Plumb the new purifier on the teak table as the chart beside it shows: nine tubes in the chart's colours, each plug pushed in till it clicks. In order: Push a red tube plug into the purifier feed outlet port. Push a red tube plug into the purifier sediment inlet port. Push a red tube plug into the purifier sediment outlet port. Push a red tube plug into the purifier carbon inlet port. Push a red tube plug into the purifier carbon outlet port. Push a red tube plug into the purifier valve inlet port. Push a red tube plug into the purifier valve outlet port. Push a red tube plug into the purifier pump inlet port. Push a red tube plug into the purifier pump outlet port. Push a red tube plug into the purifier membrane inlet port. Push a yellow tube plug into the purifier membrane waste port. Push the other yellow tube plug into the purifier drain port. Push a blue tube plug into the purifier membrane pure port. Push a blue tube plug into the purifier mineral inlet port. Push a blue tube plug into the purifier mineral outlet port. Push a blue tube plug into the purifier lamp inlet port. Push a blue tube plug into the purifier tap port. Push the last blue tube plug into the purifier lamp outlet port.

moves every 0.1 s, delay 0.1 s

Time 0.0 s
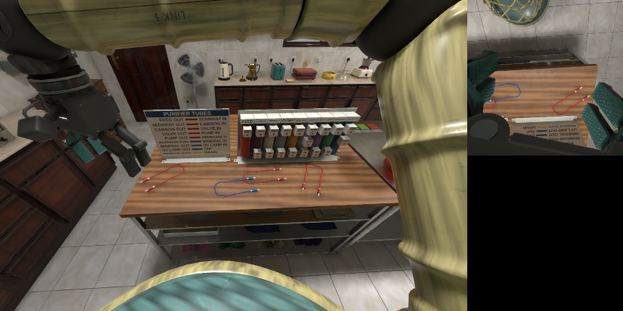C540 R440559312500600499404501528112e559499324 E517541

hold
B499500504
B498500513
B497500526
B495500539
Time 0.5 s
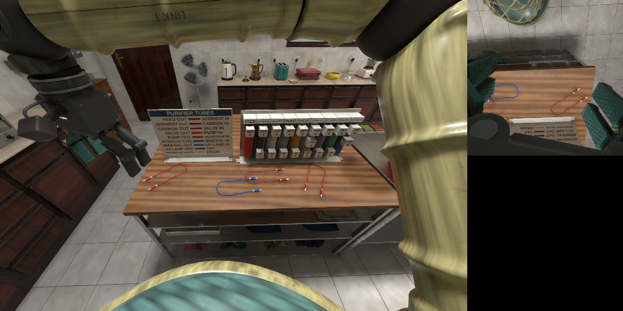C540 R440559312500600499404500528112e559499324 E517541

R498500500 B493500550
R498500499 B492500559
B491499566
B490499571
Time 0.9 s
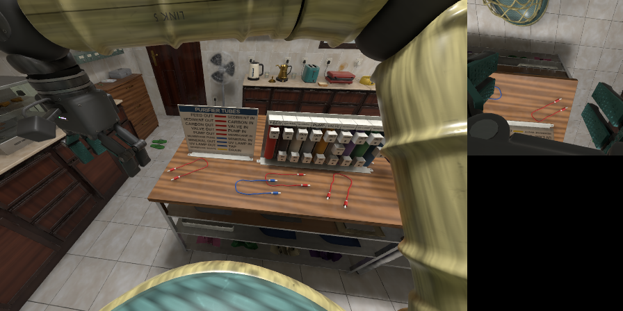C540 R439559312500600499404501528112e559499324 E517541

B490499574
B490499574
R500500499 B490499571
B491499567
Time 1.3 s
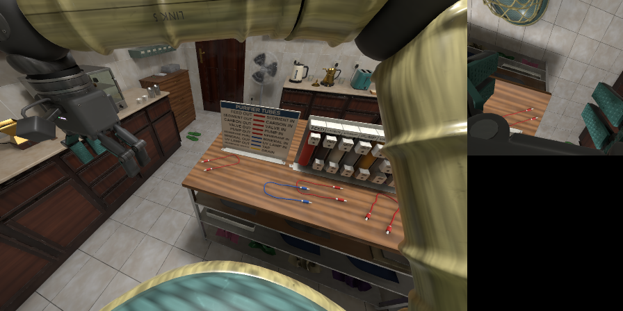C540 R439559311501600499404501528112e559499323 E517541

B492499560
B493500550
B494500540
B496500528
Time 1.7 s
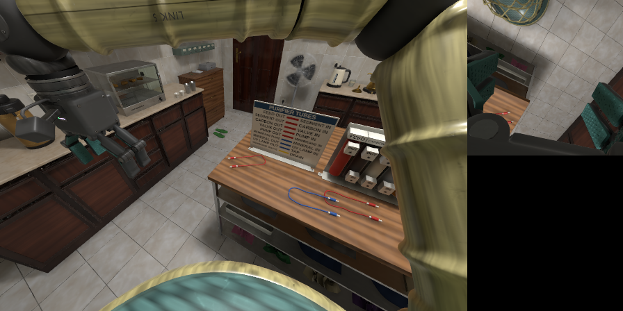C540 R439559311501600499404501528112e559499324 E517541

R501499500 B498500515
R502500501
R502500501
hold
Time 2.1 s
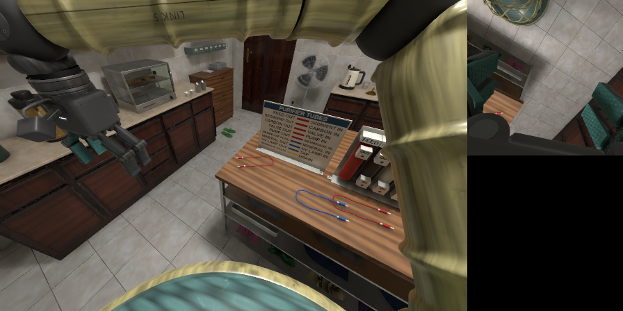C540 R440559312500600499404501528112e559499324 E517541

hold
hold
E493500
E473498
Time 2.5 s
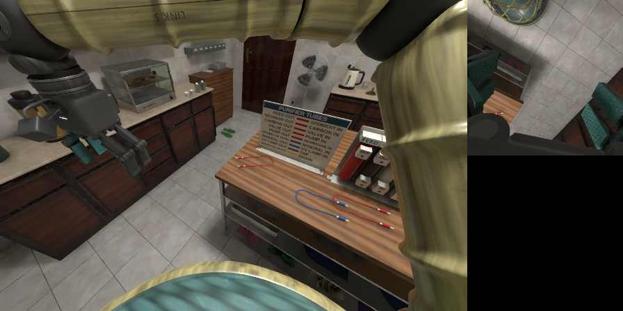C540 R439559311500600499404501527112e558499324 E517541

E443496
E411494
E383493
E363491
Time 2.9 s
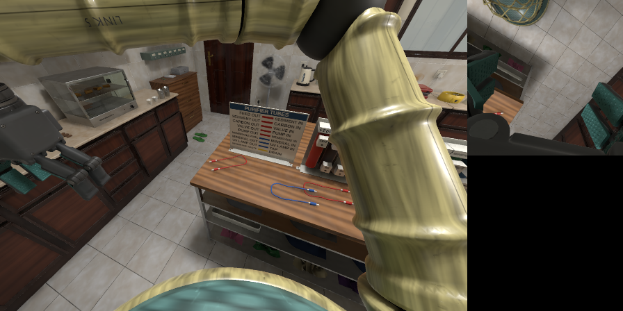C539 R417560286501600500400501495112e526500337 E498540

E353491
E354491
E367491
E390493
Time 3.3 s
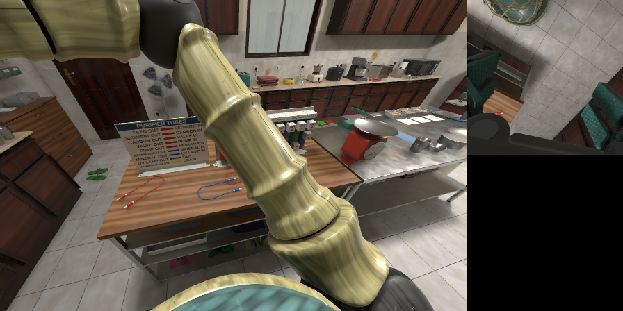C537 R401560225501600500423501436112e459500330 E462537

E422495
hold
hold
hold
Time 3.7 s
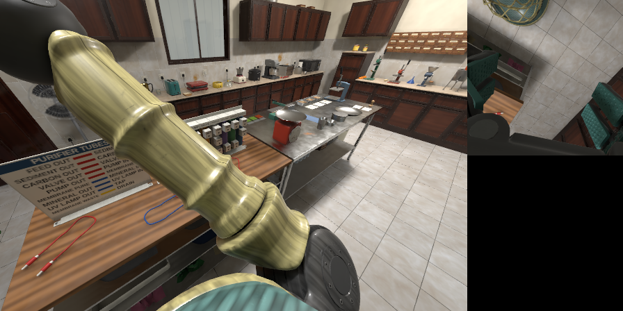C536 R407561198501600500442501418112e435501314 E447536

hold
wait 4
R499500499
R498501498499501501500
R496503497499502502500
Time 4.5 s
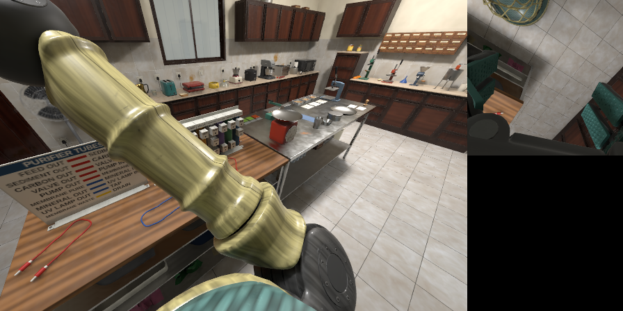C536 R407561197501600500443501418112e434501314 E446536

R494504497498503503500
R492505495498503504500
R490506494497504504500
R488507491496505505500
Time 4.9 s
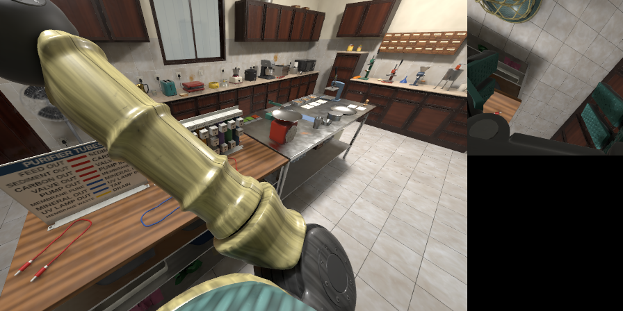C536 R403563195496600497439495421112e434500313 E446536

R486508491496505506500e502496497
R485508490495506507500e503495497
R483509489494506508500e502496498
R481509488493506508500e502497498
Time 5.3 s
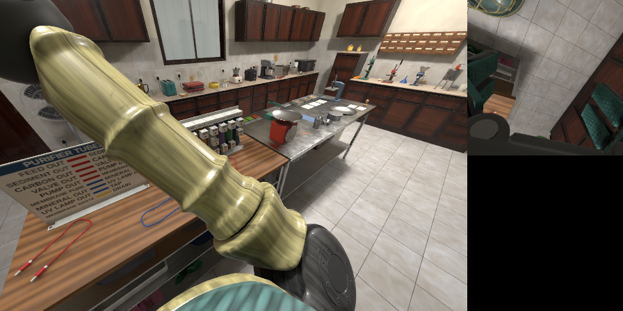C536 R397567191486599491433484427112e434499312 E446536

R480509488492506508500e502497498
R479508487491506509500e502497497
R479508486490506509500e502496497
R479508485489506509500e502496496
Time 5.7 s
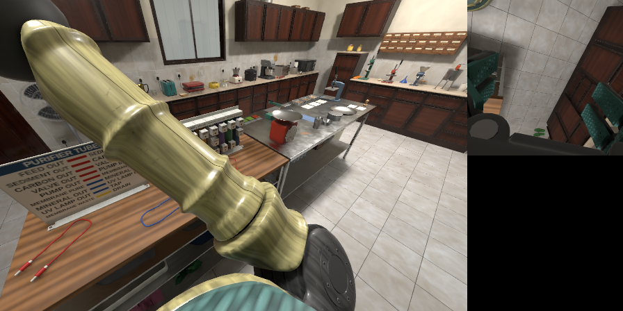C536 R388571185473594481430467437112e435498310 E446536

R479507484489505509500e503496496
R479506484488504509500e503496496
R481505484487503509500e503495496
R483505484487502508500e503495496
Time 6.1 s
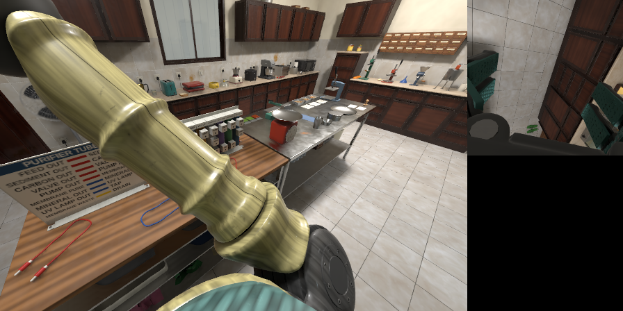C536 R379574178460586468430449450112e436496308 E446536

R485505484486501507500e503495495
R488504483485499506500e503495496
R491504484486497505500e503494495
R495505485486496503500e504495495
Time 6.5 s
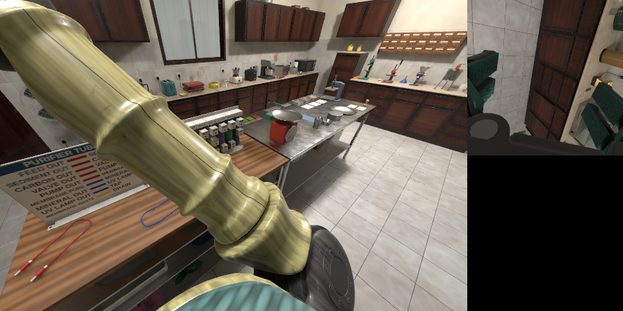C536 R372576170452573451436433462112e437494305 E446536

R499506486486495502500e504495495
R502507489487493501500e504494496
R504507495488491500500e505493497
R505510502490490499500e507493499
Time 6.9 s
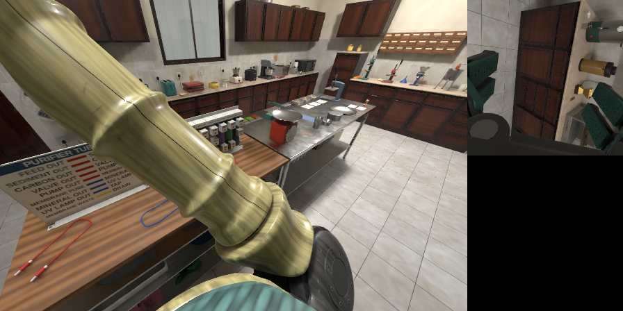C536 R372579165456561434440426471112e439491303 E446536

R504512513493489499500e509492501
R502514525497489499500e511490504
R500515537501490499500e514489507
R497514546504491500500e516487508
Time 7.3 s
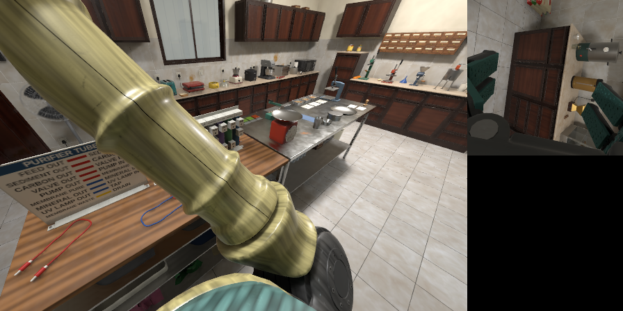C536 R373584173468556423443424468112e443488306 E446536

R497516553507491500500e518486507
R497517559509492500500e519486508
R498518564511493499500e520486508
R501517569513494498500e521486509
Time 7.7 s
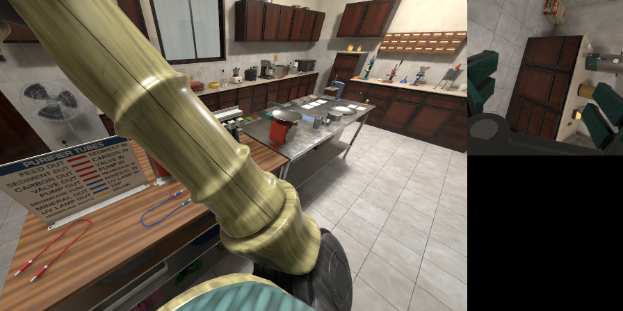C536 R371592197477563426449428454112e451483312 E446536

R504518573514494497500e521487508
R507518576515495495500e521487507
R510518579517497493500e521488506
R512516583518498493500e521488506
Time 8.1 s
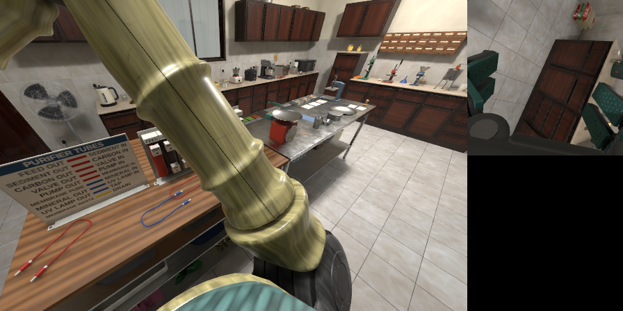C536 R373600229487578439450441436112e460479318 E446536

R516516590518500491500e521488505
R520515599520504489500e522488504
R522514606520510487500e521489503
R522512603518516487500e517490499
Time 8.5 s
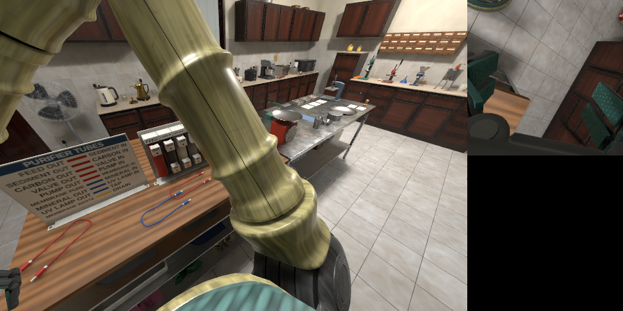C536 R380607271497592462441468426112e469474323 E446536

R521509593515522488500e513491495
R518507581511526489500e508492491
R516504572509528491500e504493488
R516503566508529493500
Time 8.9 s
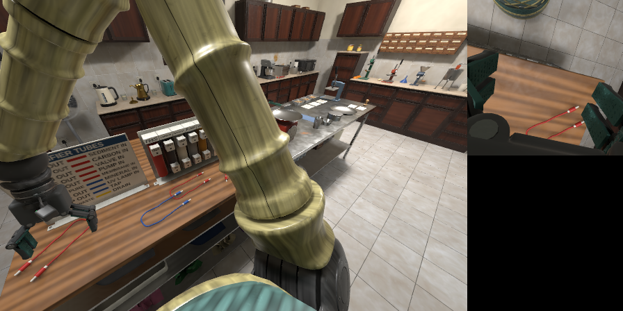C536 R389611311504598479415492447112e474472323 E446536

R516500561507529495500
R517497558506529496500
R518496555506528497500
R519495552506526498500
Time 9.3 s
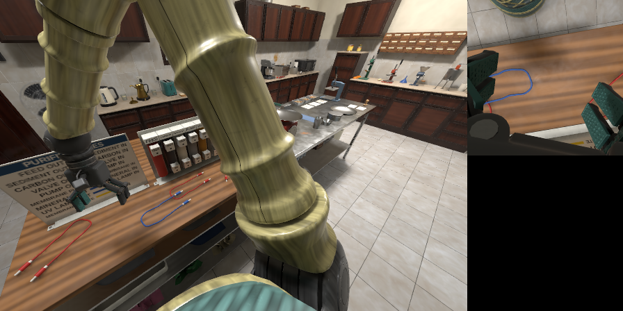C536 R396611338504599485401502489112e476470320 E446536

R519493548505524498500
R519491544505523498500
R520491542505522499500
R519490538505521500500
